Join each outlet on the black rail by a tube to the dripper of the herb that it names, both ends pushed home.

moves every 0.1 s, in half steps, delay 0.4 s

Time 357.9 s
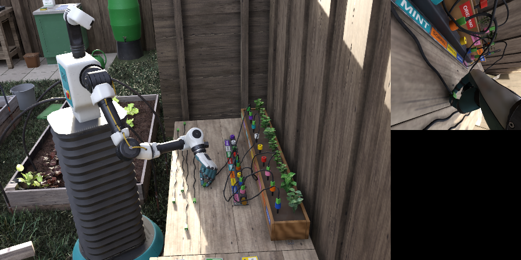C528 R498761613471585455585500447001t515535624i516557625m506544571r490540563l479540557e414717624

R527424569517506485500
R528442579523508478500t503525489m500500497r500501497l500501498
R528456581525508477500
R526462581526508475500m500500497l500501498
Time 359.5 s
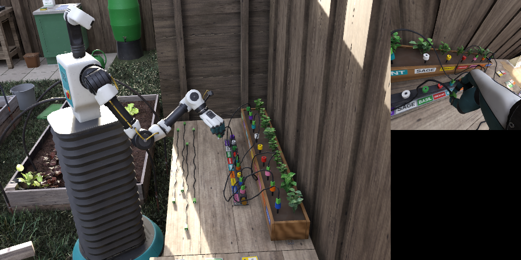C528 R520728670522597512570493429001t515535623i516557625m507545563r490543556l478542551e426722656

R526506581528510473500
R528512583526510473500
R530520582526508475500
R535540568518506481500
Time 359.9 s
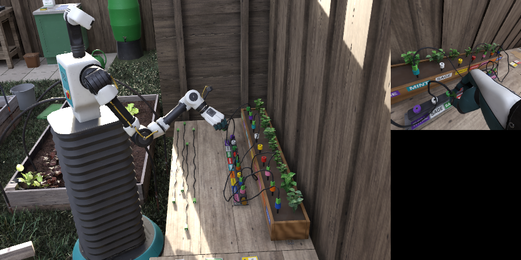C528 R526728687539587528565495424001t515535623i516557625m507545563r490543556l478542551e423723668

R536560552511502488500
R526562530505500495500
R512550513
R502524502
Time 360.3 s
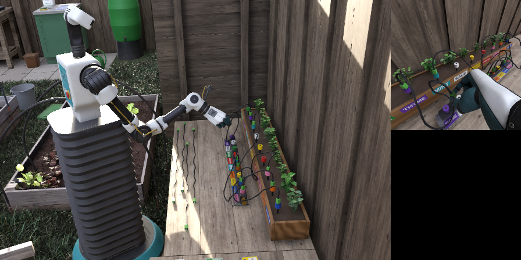C528 R533733703555574539559498420001t515535623i516557625m507545563r490543556l478542551e420723679

hold
hold
hold
R498498500
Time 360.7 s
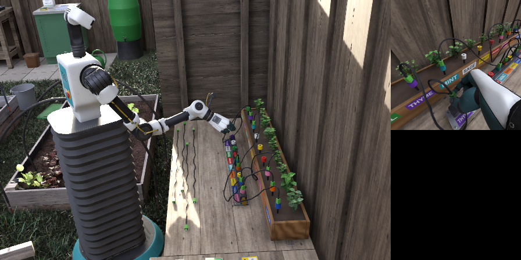C528 R538743707556572541559499420001t515535623i516557625m507545563r490543556l478542551e421722681

R498502500
R498508498504502499500
R498512498
R498514498
R498512500498500498500
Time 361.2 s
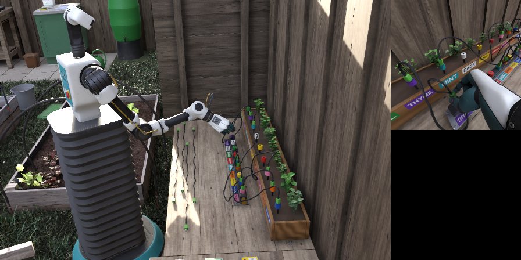C528 R537743707556572541559499420001t515535623i516557625m507545563r490543556l478542551e421722681

R496512501496500497500
R495508503495496495500
R494510501493490493500
R493514496497492487500
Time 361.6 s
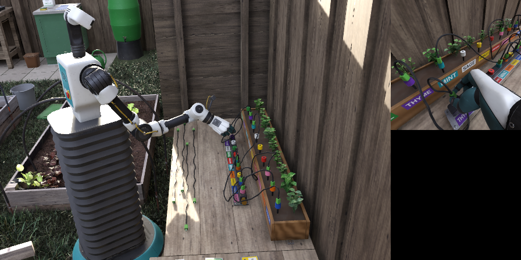C528 R538747707557571542559500419001t515535623i516557625m507545563r490543556l478542551e420723680

R491518496502504480500
R488520498507514475500
R488522500509514475500
R490522500506504481500
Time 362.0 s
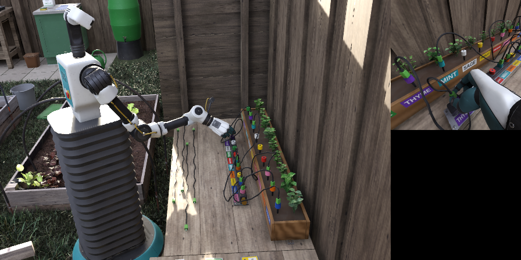C528 R537748707559569541562494422001t516535623i516557625m507545563r490543556l478542551e418724678

R494520499502494490500
R496518499499490496500t497524490
hold
Rt495523490
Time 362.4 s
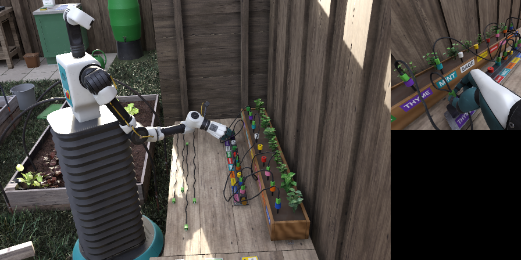C528 R536749706573556540555488417000t520536623i516557625m507545563r490543556l478542551e415726676

hold
hold
R498506502t496512496i502486495
R498500500499498504500t500499500i500499500
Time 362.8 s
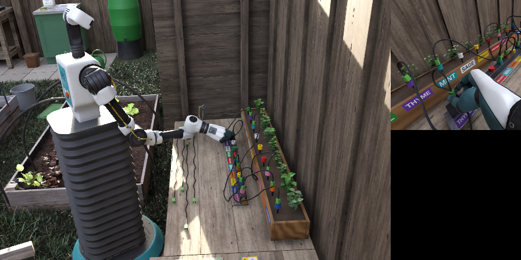C528 R536750706573553543558486420000t522537623i516557625m507545563r490543556l478542551e414727674

R498498500t500498500i500502500
Rt500497500i500503500
R500492502502500502500
R500484500505500503500
R502472500511502504500
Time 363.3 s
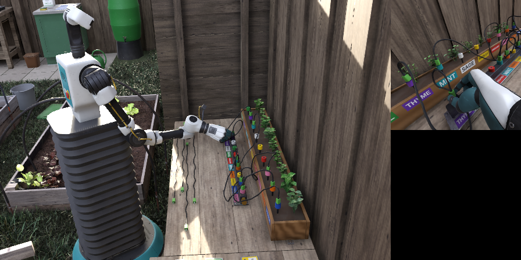C528 R536750706572554544559487420002t522535623i516559626m507545563r490543556l478542551e414727674

R502470498513500507500t497499501i499501500m500498503r500498504l501498502
R502470500513500507500t495499501i499502500m500499503r500499504l501498503
R500476500511500506500t495499501m500499507r500497504l500498505
R500484500t497499500i500501500m500500506r500499505l500499504
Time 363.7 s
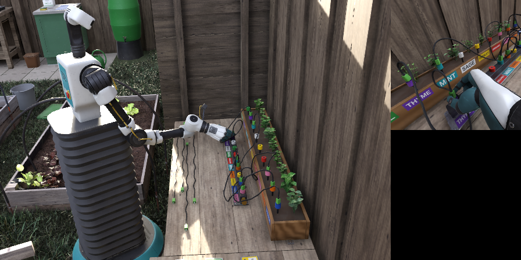C528 R536748706571554545559490420005t522533623i516561625m507545563r490543556l478542551e414727674

Rt498499500m500500503
R498496500500500500500m499500502r500500504l501500502
Rm499500502
Rr500500502l500500502
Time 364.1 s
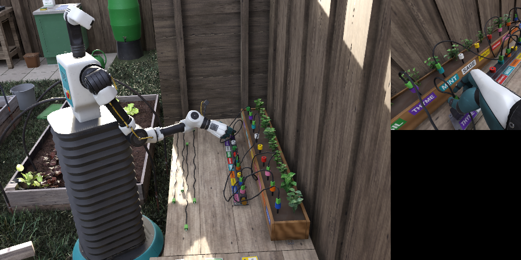C528 R537744706569553550559500419007t517532624i515563626m507544568r490540560l478539555e415726674

R496498501t499504500i500495500m500500503
R496500501
R496500501t500504500i501494500
Rt500504500i501494500
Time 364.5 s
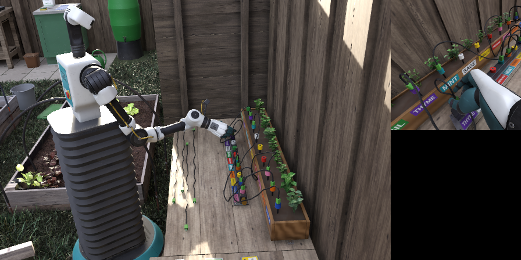C528 R537743706568553550559500419007t516531624i515563626m506543572r491540565l479539558e415726674

Rt500504500i501494500
Rt500504500i501494499
R496498501t500503499i501494498
R495498503t501512496i502486495m500500498r500500498l500501499
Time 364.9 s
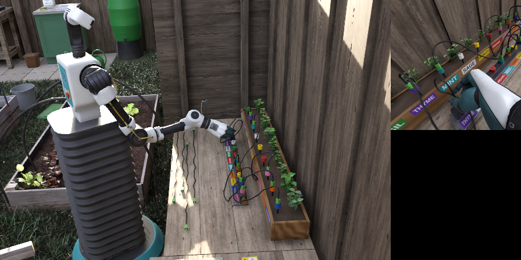C528 R537744706568553550559500419000t515536624i516557626m506543574r490540566l478539559e415726674

R493502505t501519493i503480492m500500497r500500497l501500497
R493508507t502521492i504478490m500500497l501501497
R493512505m500500497r500500497
Rm500500497r499500497l500500498
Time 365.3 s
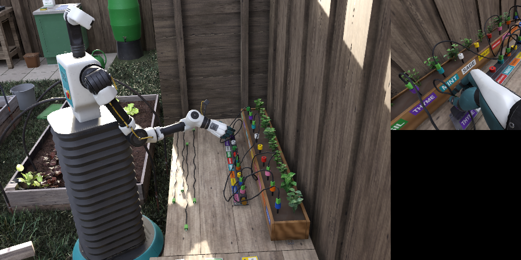C528 R537744706568553550559500419000t515537624i517554626m506543574r490540565l478539559e415726674

Rm500500497l500500498
Ri504479491m500500497r500500497l500500498
hold
R498512502m500500497r500501497l500501498
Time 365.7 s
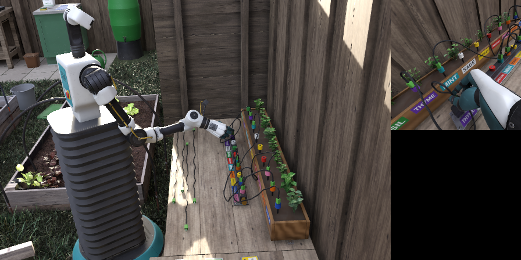C528 R536744706569552550559500419000t516537624i516553626m506544569r490540561l479540556e414727674

R498520500
R496530499
R496538497m500501498r500501499l500501498
R495544497
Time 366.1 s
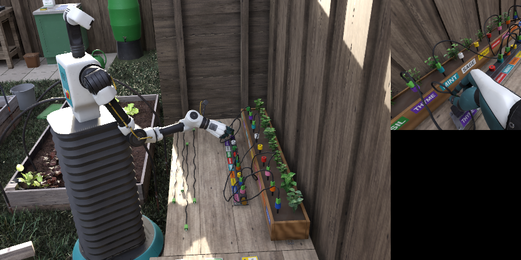C528 R536744706569552550559500419000t516537624i516553626m506544566r490541558l478540553e414727674

R494546499
R494542501r499501499
R494544501
hold
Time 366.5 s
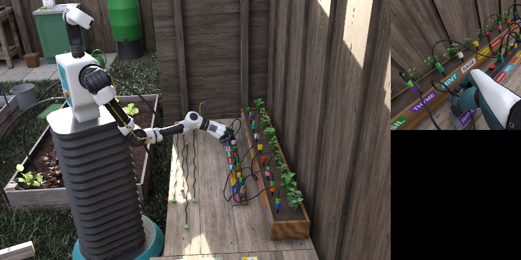C528 R536746706570551551559499419000t518537624i517553626m506545563r490542557l478542551e414727673

hold
R498526500
R500510500
R502500502
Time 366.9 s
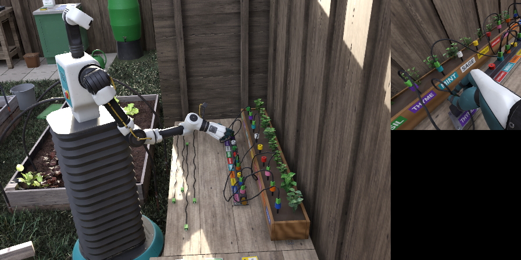C528 R536746706570550551559499419000t519537624i517553626m506545563r489542556l478542551e414727673

R502492502
R502486502
R502480502
R502480502
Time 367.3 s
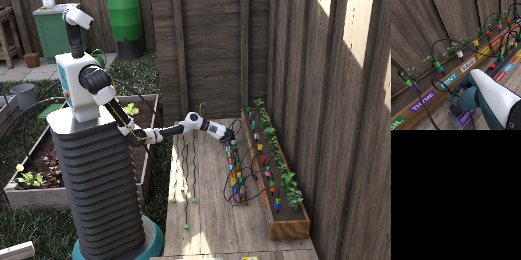C528 R536746706569552550559500419000t518537624i516553626m506545563r489543556l478542551e414727674

hold
R500486502
hold
Rr500501500
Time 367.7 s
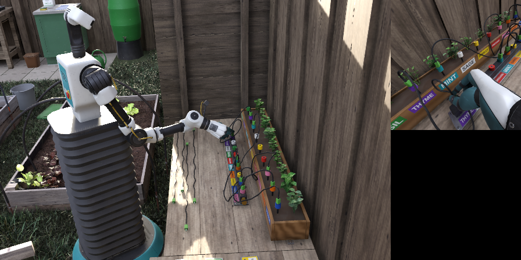C528 R536745706568554550559500419000t515537624i516553626m506545563r489543556l478542551e414727674

Ri504479491
hold
hold
R496494499
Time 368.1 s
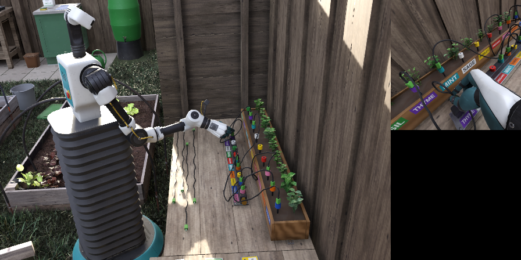C528 R537744706568553550559500419000t514538624i516553626m506545563r489543556l478542551e415726674

R496496499t503515494i503485493m500500502r500499501l500499501
Rt501503498i500499498m500500506r500498505l501498505
R493492496t501493500i499510499m500501508r500499506l500499505
R480488488t501491501i498512500m500499508r500498508l501499507
R462488476t501491501i498511500m500499504
R444478466t500496500i499505500m500499503l501499503
